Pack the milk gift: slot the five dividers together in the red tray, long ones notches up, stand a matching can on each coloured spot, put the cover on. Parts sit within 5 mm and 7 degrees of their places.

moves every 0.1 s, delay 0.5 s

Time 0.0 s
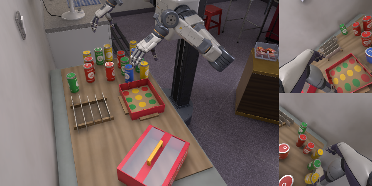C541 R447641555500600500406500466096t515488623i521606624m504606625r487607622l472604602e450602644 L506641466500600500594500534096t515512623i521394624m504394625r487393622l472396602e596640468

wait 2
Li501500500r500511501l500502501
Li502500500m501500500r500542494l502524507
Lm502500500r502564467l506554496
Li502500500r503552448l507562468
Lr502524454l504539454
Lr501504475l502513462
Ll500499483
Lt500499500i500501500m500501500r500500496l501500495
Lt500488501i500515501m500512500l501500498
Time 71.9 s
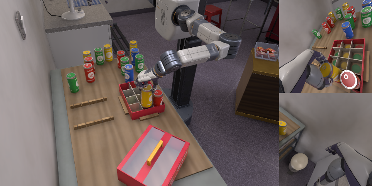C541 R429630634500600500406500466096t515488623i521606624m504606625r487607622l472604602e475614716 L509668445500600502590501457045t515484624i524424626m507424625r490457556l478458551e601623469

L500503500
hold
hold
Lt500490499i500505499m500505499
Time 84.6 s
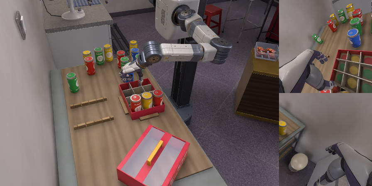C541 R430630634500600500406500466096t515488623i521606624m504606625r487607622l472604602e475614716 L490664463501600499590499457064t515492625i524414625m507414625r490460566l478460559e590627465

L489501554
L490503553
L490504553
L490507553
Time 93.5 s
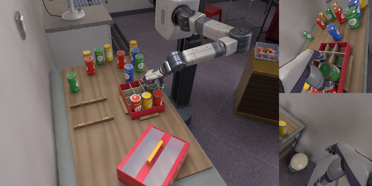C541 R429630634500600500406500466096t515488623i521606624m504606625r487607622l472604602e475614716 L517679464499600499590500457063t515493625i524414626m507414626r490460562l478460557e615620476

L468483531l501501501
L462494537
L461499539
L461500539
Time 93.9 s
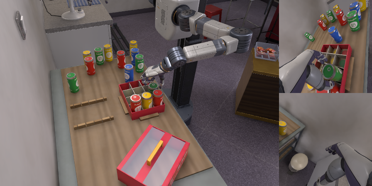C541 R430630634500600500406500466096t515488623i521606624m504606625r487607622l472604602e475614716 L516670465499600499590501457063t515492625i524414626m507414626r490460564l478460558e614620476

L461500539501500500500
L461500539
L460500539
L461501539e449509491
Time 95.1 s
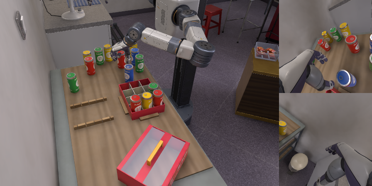C541 R430630634500600500406500466096t515488623i521606624m504606625r487607622l472604602e475614716 L471664510500600500590500457063t515492625i524414626m507414626r490460566l479461560e562631463

L495508506
hold
hold
hold
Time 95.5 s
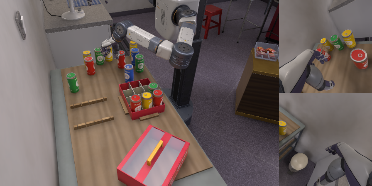C541 R429630634500600500406500466096t515488623i521606624m504606625r487607622l472604602e475614716 L457668525500600500590500457063t515492625i524414626m507414626r490460566l479461560e543635467

L497497511e491496503
L495494523e484495505
L493495537
L493497546
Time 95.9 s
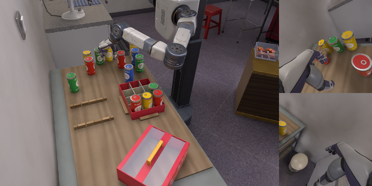C541 R430630634500600500406500466096t515488623i521606624m504606625r487607622l472604602e475614716 L454671527500600500590500457063t515492625i524414626m507414626r490460566l479461560e542636468

L492499550
L491499550
L491501550
L492502548e465498525
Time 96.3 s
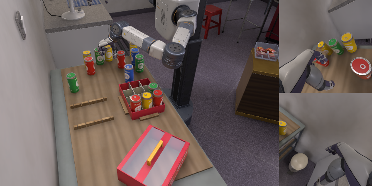C541 R430630634500600500406500466096t515488623i521606624m504606625r487607622l472604602e475614716 L453670533500600500590500457063t515492625i524414626m507414626r490460566l479461560e535635470

L494504540
L496504529
L498503516
hold
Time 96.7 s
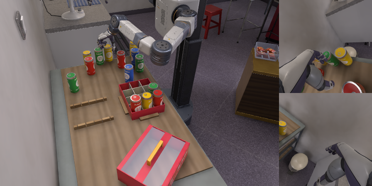C541 R429630634500600500406500466096t515488623i521606624m504606625r487607622l472604602e475614716 L450669553500600500590500457063t515492625i524414626m507414626r490460566l479461560e520636479

hold
L500500499
hold
L499504500t500498500m500502500
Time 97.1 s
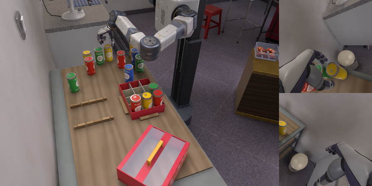C541 R429630634500600500406500466096t515488623i521606624m504606625r487607622l472604602e475614716 L447671568500600500590500457063t515492625i524414626m507414626r490460566l479461560e511636487

L500512500t500492500i500503500m500504499r500500498l500500499
L500519500t500497500i500501500m500502500r499500500l500500499
L500521499t500490499i500505499m500505499r500500498l500500498
L500516499t500502500i500501500m499500500r500500501l500500501
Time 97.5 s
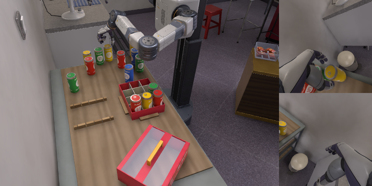C541 R430630634500600500406500466096t515488623i521606624m504606625r487607622l472604602e475614716 L447671569500600500590500457063t515492625i524414626m507414626r490460566l479461560e511636487

Lm500499500l500500501
Lt500505500
hold
hold
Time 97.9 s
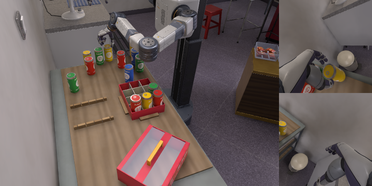C541 R430630634500600500406500466096t515488623i521606624m504606625r487607622l472604602e475614716 L447676569500600500590500457056t515488625i524416626m507417625r490460565l479461559e511639487

L500501500t500494500i500505500m500505500
Lt500494500
Lm500505500
Lt500501500i500505500m500505500
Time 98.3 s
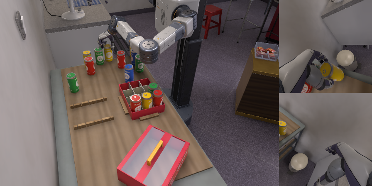C541 R430630634500600500406500466096t515488623i521606624m504606625r487607622l472604602e475614716 L447679569500600500590500457058t515489624i524417626m507416625r490460566l479461560e512640487

Lt500501500i500505500m500505500
Li500501500m499500500
Lt501491499i500502499m500501499r500500499l500500499
Lt501483498i499504499m500504499r500500497l501500497
Lt501479497i499508499m500508498
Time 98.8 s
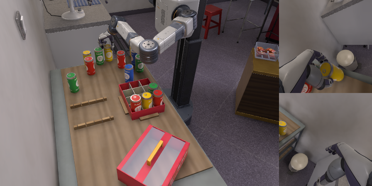C541 R430630634500600500406500466096t515488623i521606624m504606625r487607622l472604602e475614716 L447679569500600500590500457049t515485624i524421626m506421625r490460566l479461560e512641487

L500498500t501482497i499509499r500500497
L500485500t501482497i499511499m500510498r500500497l501499497
L500470498
L503455493r500500497
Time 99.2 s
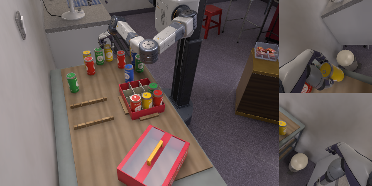C541 R429630634500600500406500466096t515488623i521606624m504606625r487607622l472604602e475614716 L447679569500600500590500457047t515485624i524423625m506423625r490460565l478461559e512641487

L507448486t501481496r500500497l500500498e506471491
L512449476e516472483
L517455468r500499497l500500498e523476479
L521464461
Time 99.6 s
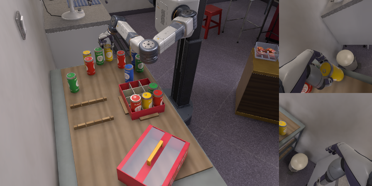C541 R429630634500600500406500466096t515488623i521606624m504606625r487607622l472604602e475614716 L447676569500600500590500457045t515483624i524423626m506424625r490460562l479460556e511638486

L522469456
L524477453r499499499l500499499
L525482451
L526487451
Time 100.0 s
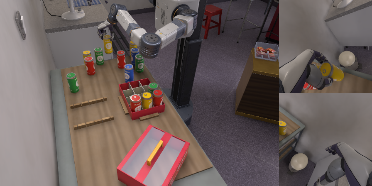C541 R429630634500600500406500466096t515488623i521606624m504606625r487607622l472604602e475614716 L451657562499600500590500457045t515483624i524423626m506424625r490460559l479460553e517628480

L526490449r500498499l500499499
L527493448e553499485
L527496449
L527498450
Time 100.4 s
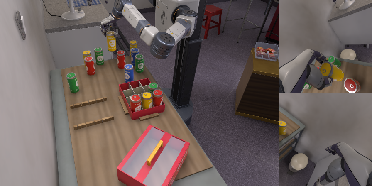C541 R429630634500600500406500466096t515488623i521606624m504606625r487607622l472604602e475614716 L460645543499600500590501457045t515483624i524423626m506424625r490459557l479459552e534625470

L526499449
L526499449
L526500449
L526500449
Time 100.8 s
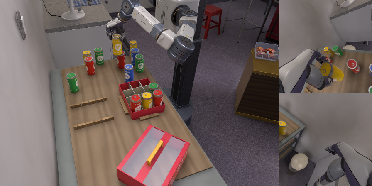C541 R429630634500600500406500466096t515488623i521606624m504606625r487607622l472604602e475614716 L471642522499600500590500457045t515483624i524423626m506424625r490457556l478458551e555625464

L527500449
L527501449
L526503449
L526504449
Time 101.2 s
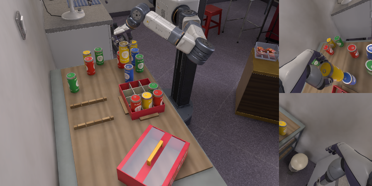C541 R429630634500600500406500466096t515488623i521606624m504606625r487607622l472604602e475614716 L482641501500600500590500457045t515483624i524423626m506424625r490457556l478458551e575626463

L526506451
L522509459
L516511471
L508508484
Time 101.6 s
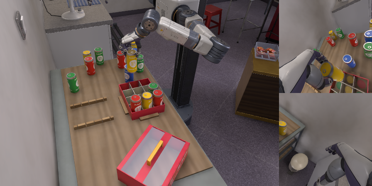C541 R430630634500600500406500466096t515488623i521606624m504606625r487607622l472604602e475614716 L493642480500600500590500457045t515483624i524423626m506424625r490457556l478458551e590625465

hold
hold
hold
hold
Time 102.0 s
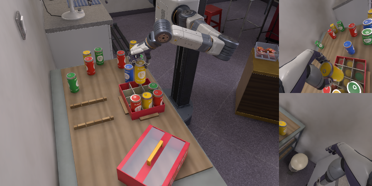C541 R430630634500600500406500466096t515488623i521606624m504606625r487607622l472604602e475614716 L502645461500600500590500457045t515483624i524423626m506424625r490457556l478458551e598624467

hold
L500511500501500500500
L500524499502500500500
L501535499
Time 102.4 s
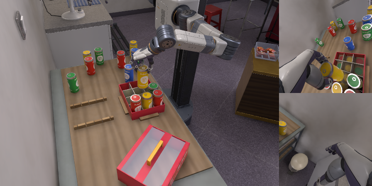C541 R429630634500600500406500466096t515488623i521606624m504606625r487607622l472604602e475614716 L504647459500600500590500457045t515483624i524423626m506424625r490457556l478458551e598624468

L501538499
L501533500
L500524501
L500517501
